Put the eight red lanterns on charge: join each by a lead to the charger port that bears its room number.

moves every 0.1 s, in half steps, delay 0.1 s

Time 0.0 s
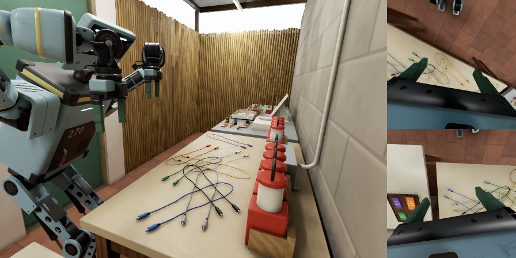C514 R439536395500600499513500599110e369481362 L448527504500600499513500599110e432492578

hold
B501501499
B504504498
B508509495
B513514493
B517518490
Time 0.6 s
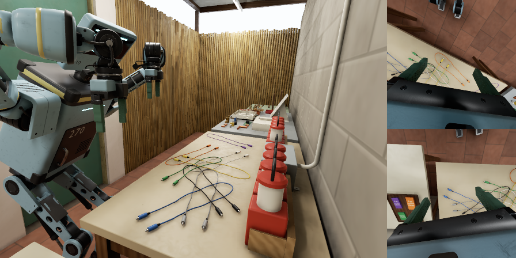C514 R440536395501600500514500599110e370481363 L450526504500600500514500599110e434492578

B520522488
B523525486
B527528484
B530531482
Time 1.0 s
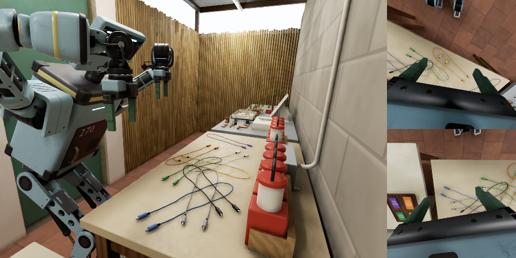C514 R446536400500600500517500598110e375481370 L460527509500600500517500598110e447492583

B532534481
B533535481
B534536480
B535537479
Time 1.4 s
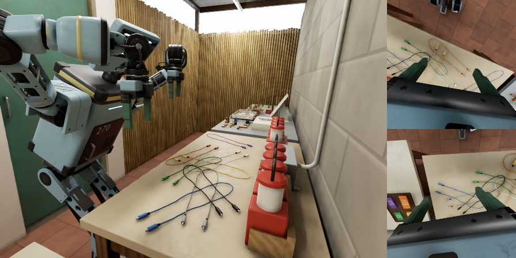C514 R457536406500600499523500597110e384481380 L476527514500600500523500597110e467492589

B536538478
B536538479
B535537479
B533535480
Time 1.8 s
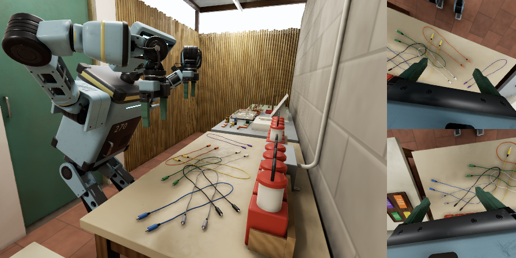C514 R469536413500600499529500596110e394481391 L495527519500600499529500596110e491492594

B532533481
B529531483
B527529484
B524526486
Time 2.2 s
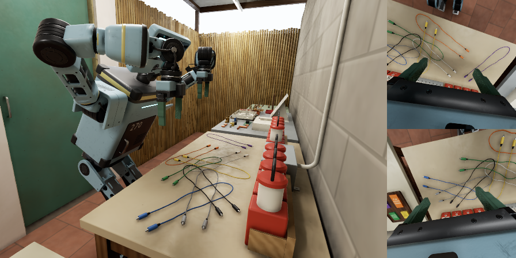C514 R480536418500600499534500594110e404481401 L513527523500600499534500594110e513492598

B521522488
B517518490
B513513492
B508509495
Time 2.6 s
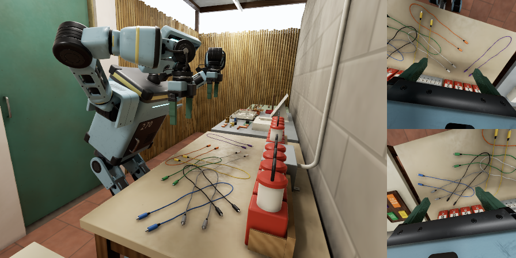C514 R487536421500600499537501593110e412481407 L524527525500600499537501593110e527492600

B504505497
hold
hold
hold
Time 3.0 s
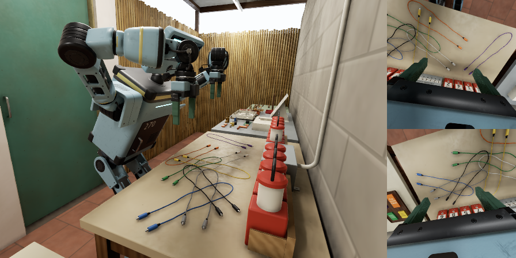C514 R490536422500600499539501592110e414481408 L527527525500600499539501592110e531492600

hold
hold
R500498500 L500498500
R500488500e498486503 L500488500e514514492
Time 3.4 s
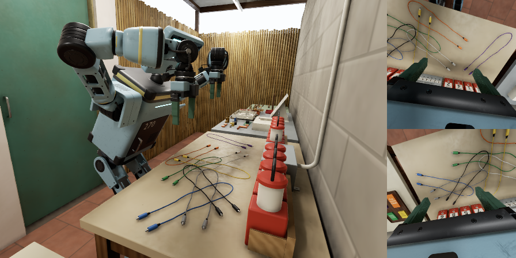C514 R490536422500600499539500592110e413481408 L527527525500600499539500592110e531492600

R497470501e496466507 L497470501e525522482
R499454502498500499500e494452510 L499454502499500497500e525514478
R500446500e494448510 L500446500e516502477
R498446499e497448510 L500448500e512494477
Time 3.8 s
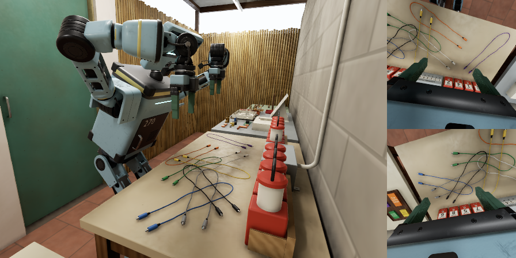C514 R489530422501600499539501592110e413475410 L527520525501600499539501592110e535494597

R500454500e498450508 L500456500e507490481
R503472499e501454505 L503472499e502486492
R503494499502500501500e504472500 L505492499501500503500e501490498
L503504499
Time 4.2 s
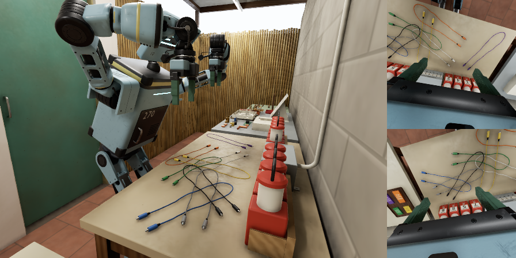C514 R489520422501600499539501592110e413464411 L527511525501600499539501592110e536492593

hold
hold
R500496500
hold
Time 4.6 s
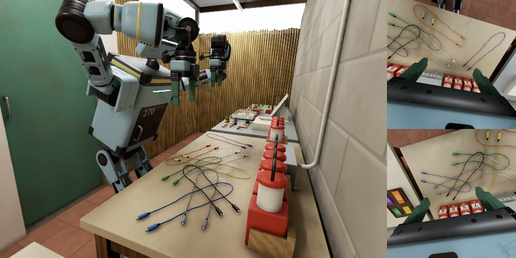C514 R490521422500600500539500592110e413463411 L527512525500600499539501592110e536492594

R499500497
R493500491500504500500
R485500482497508501500
R478500471496512500500
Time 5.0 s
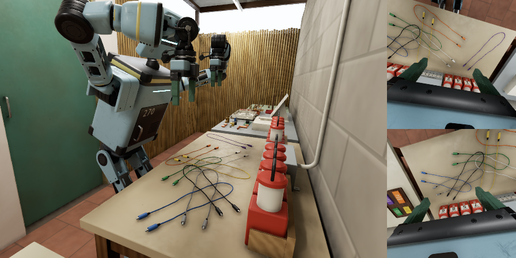C514 R489521421500600500540500592110e412463411 L527511525500600499539501592110e536492594

R471500462496516500500
R465502453496520500500
R457504447494524499500
R449510444494526499500
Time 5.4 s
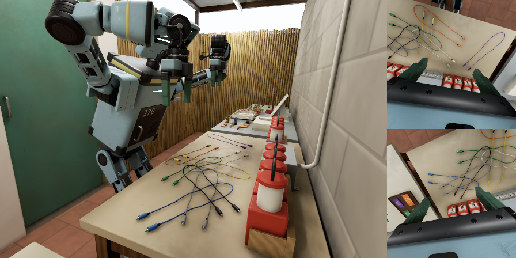C514 R484521415500600497548503588110e406465409 L527511525500600499539501592110e536492594

R443514443497528498500
R439520442498530499500e440532487
R436528443497532501500e442538488
R435538449497532501500
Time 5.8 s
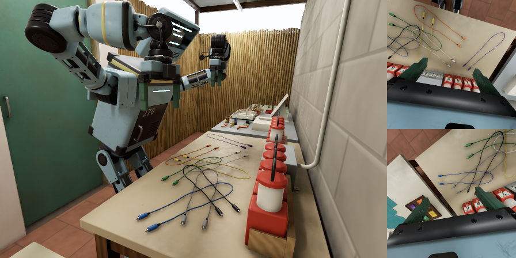C514 R472524401501600494567504574110e394472406 L527511525500600499539501592110e536492594

R438546456499532502500
R444552464501530503500
R454560472502528501500e461572479
R462566482502526501500e468586476
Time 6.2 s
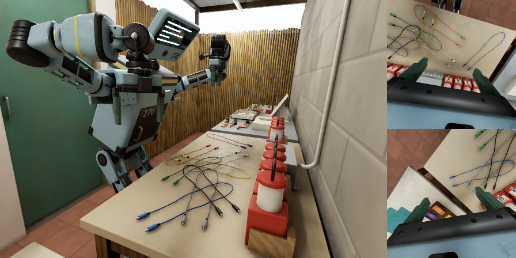C514 R459533391499600493583505556110e383483402 L527511525500600499539501592110e536492593

R475570492502524501500e480584479
R486572503501520503500e491584480
R500570512501516503500e505586480
R514566520499512502500e518582481
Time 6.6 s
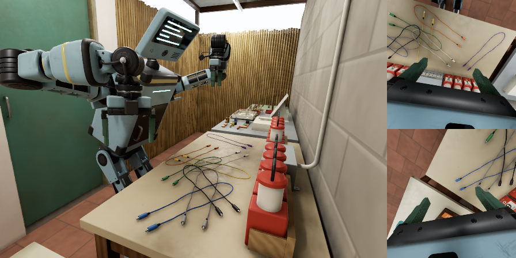C514 R453548389498600495591504540110e378502398 L527511525500600499539501592110e536492594

R526562527497510501500e527576481
R536554533496506500500e539574481
R545546538494502499500e549568485
R554536542490500497500e557558487
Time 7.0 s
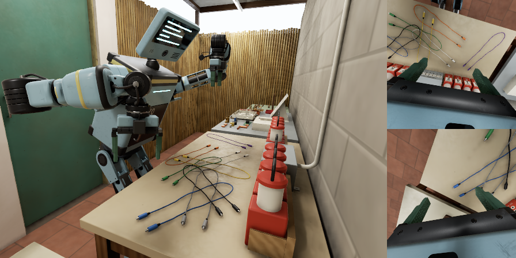C514 R457562394497600494594505533110e383519394 L527511525500600499539501592110e536492594

R558528544489500496500e564550490
R558516544487498495500e563536491
R558510544485496494500e569526494 L500500500
R556502543484494492500e568518496
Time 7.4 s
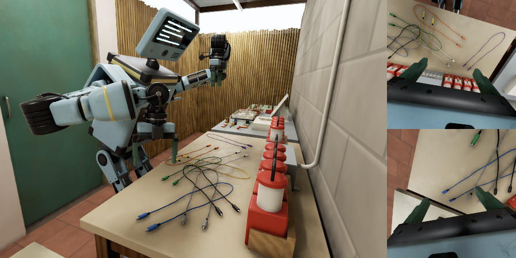C514 R468567402499599487594505532110e397529392 L527511525500600499539501592110e536492593

R553496541484494492500e567512498
R549492539485496491500e563506500
R546490537485496491500e557500502
R540488531485494491500e552496503
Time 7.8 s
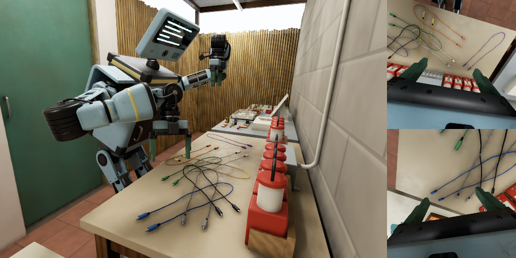C514 R481567412506596474593503535110e411532391 L527511525500600499539501592110e536492593

R533486527486494492500e545494503
R528488524489496491500e537494504
R523488521491498492500e530492504
R517492515493498496500e524494503
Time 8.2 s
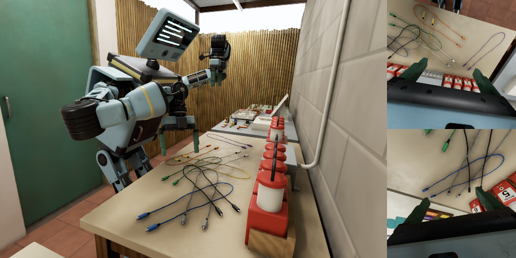C514 R488565417513593465592502538110e421531392 L527511525500600499539501592110e536492593

R511494509495498497500e515496502
R504498505
hold
hold
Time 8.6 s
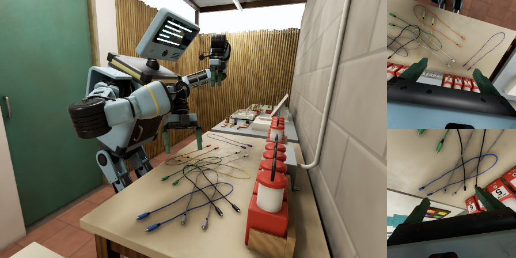C514 R491563420516591461592500539110e425530393 L527511525500600499539501592110e536492593

R514508492500500500491e503492499
R533516485500500500468e510488499
R559528472e523498504
R577538460500500500463
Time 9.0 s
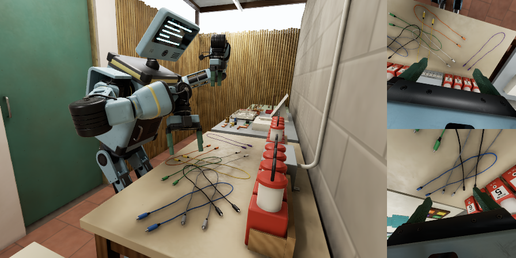C514 R494565419516591461592500539092e426529393 L527511525500600499539501592110e536492593

R589544456
R592548455498500499466
R592546455
R590548454499498497480e551516524
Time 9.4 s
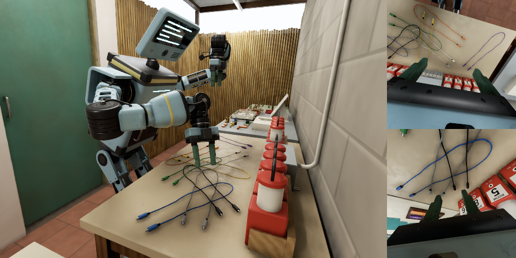C514 R512574410516591461592501539041e436533396 L527511525500600499539501592110e536492593

R583556459e550514525
R570560465
R549552476
R527538486
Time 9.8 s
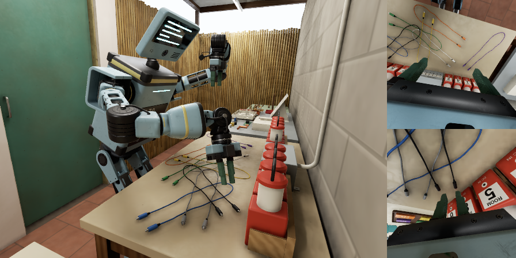C514 R530585401516591461592500539021e447536402 L527511525500600499539501592110e536492593

R513520494
hold
R500500500
hold
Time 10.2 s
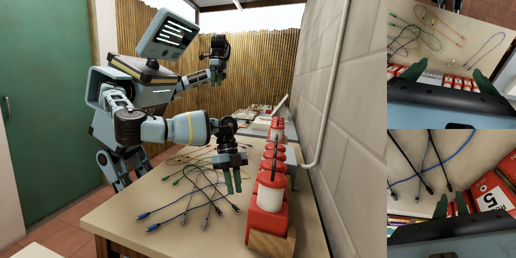C514 R533590399517591461592500539021e449538404 L527511525500600499539501592110e536492593

R498502499
R500510493
R500522488
R500536484500502500500
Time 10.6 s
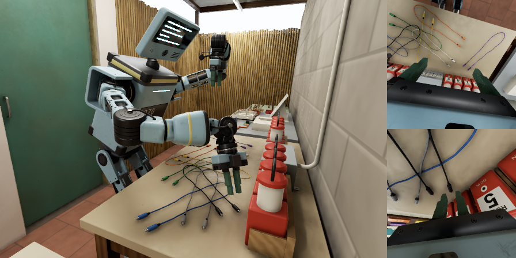C514 R533591399517591461592500539021e449539404 L527511525500600499539501592110e536492593

R501546479
R504542481
R503534488
R502524492
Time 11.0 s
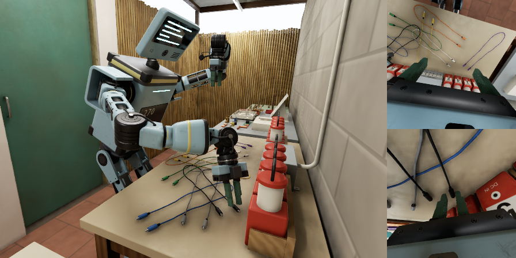C514 R534600395516591461592500539021e449542405 L527511525500600499539501592110e536492593

R500520496
R500518496
hold
hold
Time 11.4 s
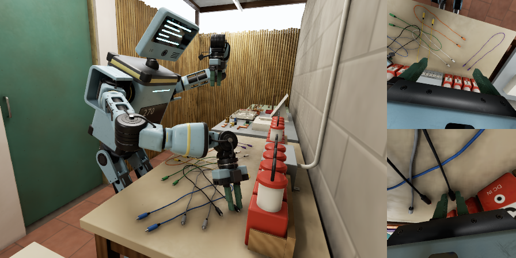C514 R534601394517590461592499539020e449543405 L527511525500600499539501592110e536492594

hold
R500508500
R498500503e502492497
R497498505
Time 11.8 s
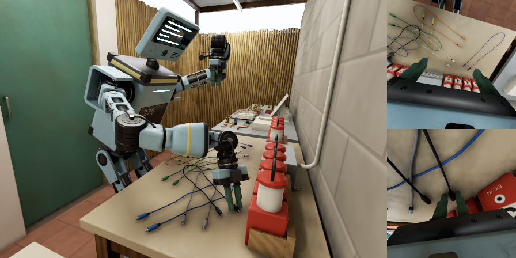C514 R534601394517590461592499539021e449543405 L527511525500600499539501592110e536492594

R497500505500500500479
hold
R500500500
hold
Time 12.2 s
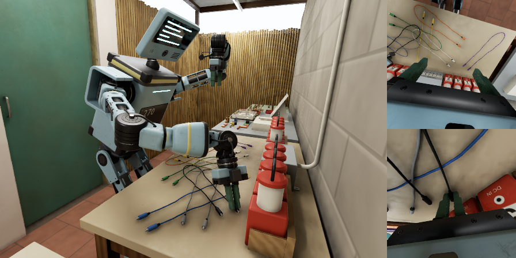C514 R533601395517590461592500539011e449542405 L527511525500600499539501592110e536492593

R502498501
R502486504
R503468507
R506446510
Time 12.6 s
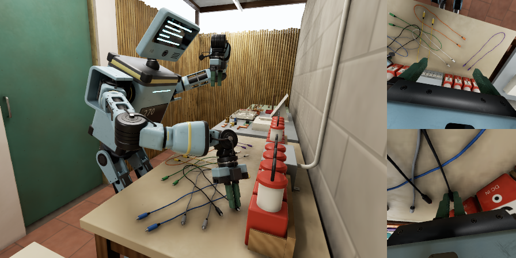C514 R534599395517590461592500539011e449542405 L527511525500600499539501592110e536492593

R510432522501496503500
R520434545501484503500
R529452569500470500500
R534474588500458500500e522488511
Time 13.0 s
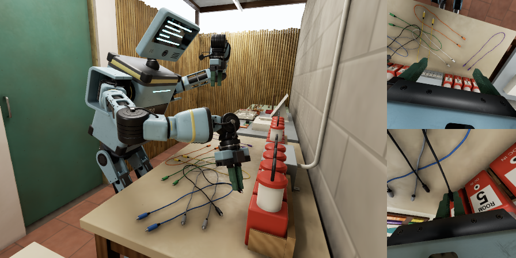C514 R537586402519591462589500546011e451538404 L527511525500600499539501592110e536492593

R538492597500452500500e524494514
R539500602500450500500e528500519
R539502602502448501500e531504523
R540500601502448501500e531502526
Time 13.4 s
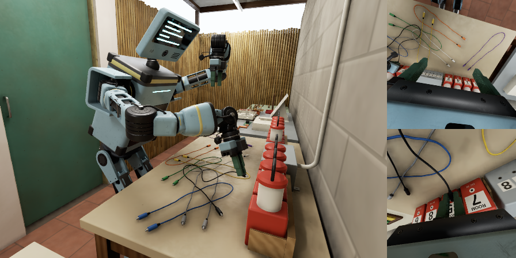C514 R545584423531591471567501574011e456536408 L527511525500600499539501592110e536492593

R538504597500452500500e534504529
R539518584501464498500e535510535
R539532563501480498500e536516538
R535532539500492500500
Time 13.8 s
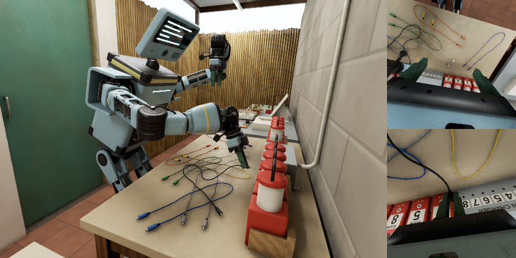C514 R552586441538591481543500590011e464537414 L527511525500600499539501592110e536492593

R523526523
R511512509
hold
R500500500
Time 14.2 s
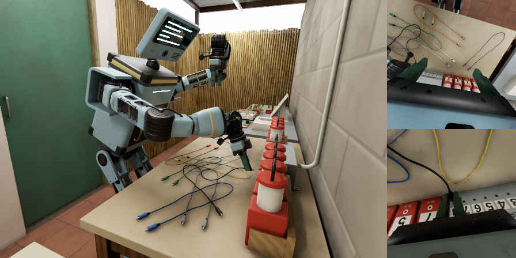C514 R557591447539591483540500592011e468540420 L527511525500600499539501592110e536492593

hold
R503500499
R509504493
R518508490
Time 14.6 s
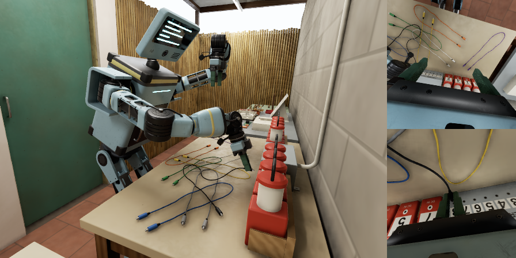C514 R558591447539591483540500592011e469540420 L527511525500600499539501592110e536492593

R522510487
R524506487
R523502488
R522498490
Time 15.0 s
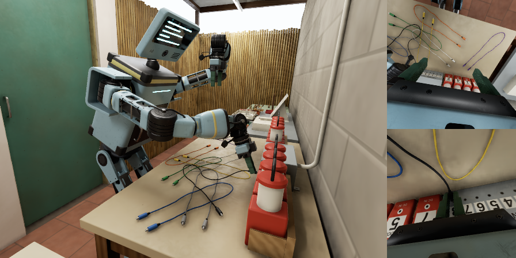C514 R562593444538591483540500592011e470540422 L527511525500600499539501592110e536492593

R523498488
R524498487499500497500
R522498487
hold
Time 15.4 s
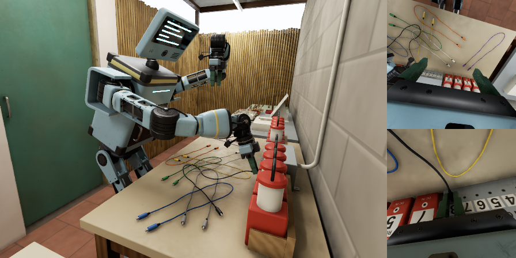C514 R565593443537592484540500592011e473540425 L527511525500600499539501592110e536492593

hold
hold
hold
hold
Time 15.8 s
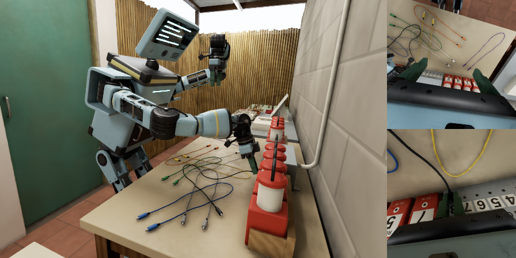C514 R565593443536592484540500592011e473540425 L527511525500600499539501592110e536492593

hold
hold
R508498495
R498500499
R497498501
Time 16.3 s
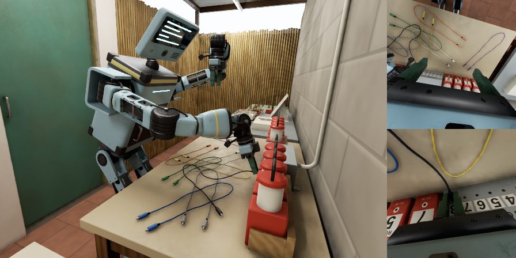C514 R565593443537591484540500592011e473540425 L527511525500600499539501592110e536492593

R497498501
hold
hold
R497498501500500500510
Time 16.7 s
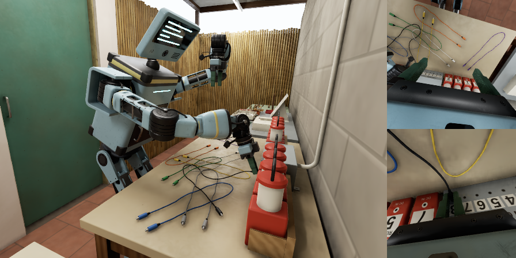C514 R565593443539591483540500592011e472540424 L527511525500600499539501592110e536492593

hold
hold
hold
R499498502
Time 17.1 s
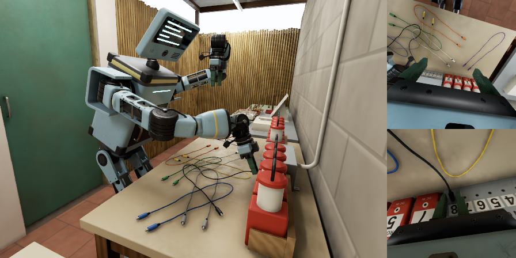C514 R564593443539591483540500592021e471540424 L527511525500600499539501592110e536492593

R492486505
R483470506
R469454498500506500500e481478473
R454448484500514500500e474472461
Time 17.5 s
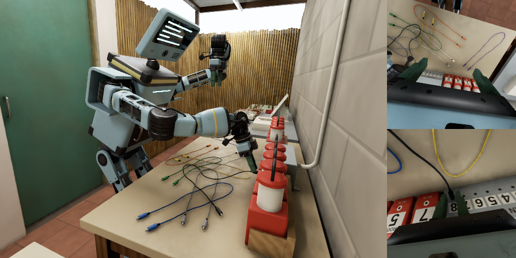C514 R562590444539591483540500592021e471539422 L527511525500600499539501592110e536492593

R440464452500526500500e460482453
R432490420500536500500e449496449
R429500404502544501500e442500449
R429502404501544503500e442502456
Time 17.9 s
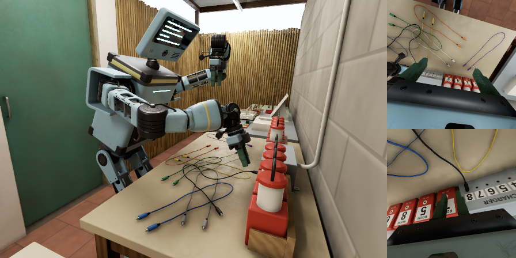C514 R551582435536590476555500583021e462536412 L527511525500600499539501592110e536492593

R430500407499544502500e443496459
R428500406500544500500
R426502405500544500500
R430502407499544502500
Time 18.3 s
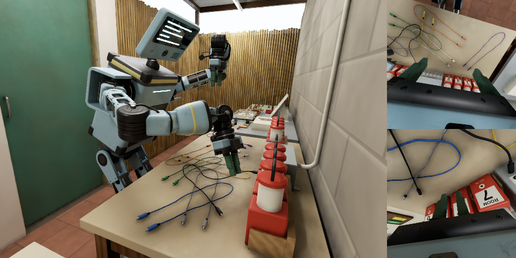C514 R535582414526591467579500561021e450535403 L527511525500600499539501592110e536492593

R437520418499534502500
R446538430500524500500
R460544453500512500500e462506486
R476536474
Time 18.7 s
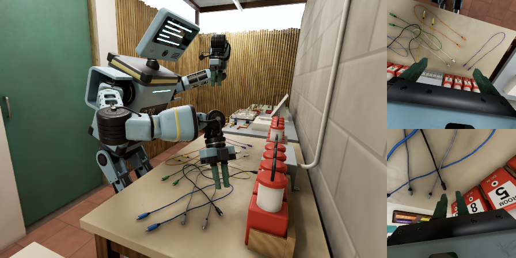C514 R522586396517591461592500539021e438537398 L527511525500600499539501592110e536492593

R490520489
hold
hold
hold
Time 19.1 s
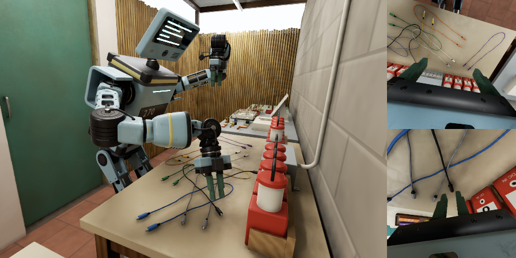C514 R518591393516591461593500538021e435537397 L527511525500600499539501592110e536492593

R502514497
R503530490
R503540488500498500500
R505540487
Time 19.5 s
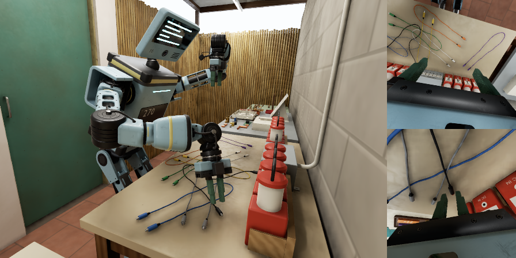C514 R519595392516591461593500538021e435539397 L527511525500600499539501592110e536492593

R503534490
R504526493
hold
R499506497
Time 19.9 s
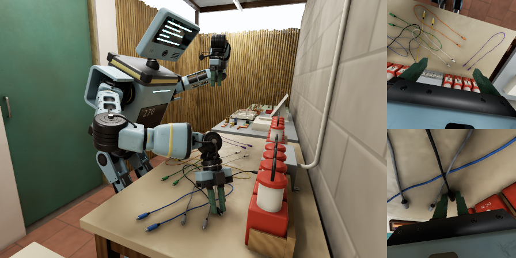C514 R520601390516591461592500538020e436542398 L527511525500600499539501592110e536492593

hold
hold
R501504498
R501500498499500502479
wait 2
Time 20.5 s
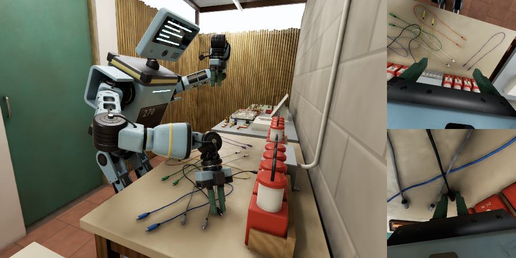C514 R520601390516591461592500539013e436542398 L527511525500600499539501592110e536492593

hold
R500498500
R503484499
R507464500500498500500
